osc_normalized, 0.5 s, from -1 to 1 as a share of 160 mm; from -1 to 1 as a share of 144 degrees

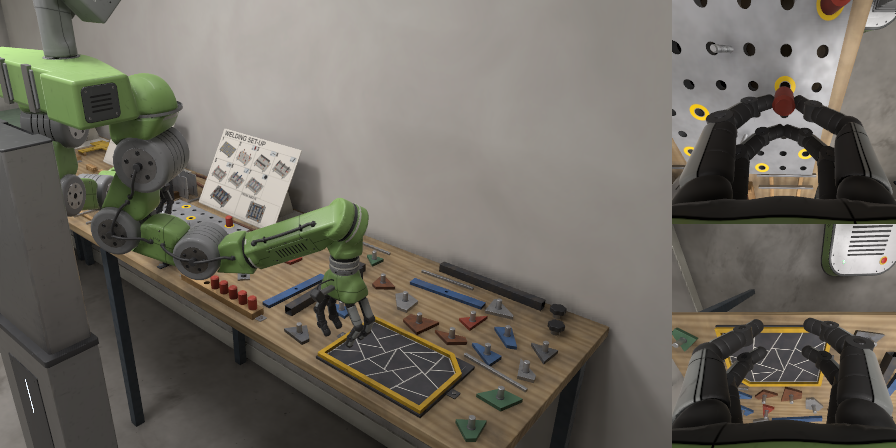R 276 -522 157, 0 0 -100, 0 100 0, 44, tips 18 -30 146, 18 30 147, -18 30 147, -18 -30 147. L 437 409 100, 0 0 -100, -100 2 0, 17, tips 18 16 145, 18 -17 146, -18 -5 141, -18 5 141. Base. Camera -521 -1189 873, 69 60 -41, 65 -76 0

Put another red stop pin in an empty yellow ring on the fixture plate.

[0.000, -0.002, -0.001, 0.000, 0.000, 0.000, 0.30, 0.000, 0.000, 0.000, 0.000, 0.000, 0.000, 0.000, 0.000, 0.000, 0.000, 0.000, 0.000, -0.002, 0.001, -0.077, 0.000, 0.000, 0.000, 0.96, 0.000, 0.000, 0.000, 0.000, 0.000, 0.000, 0.000, 0.000, 0.000, 0.000, 0.000, 0.000, 0.000, 0.000, 0.000]
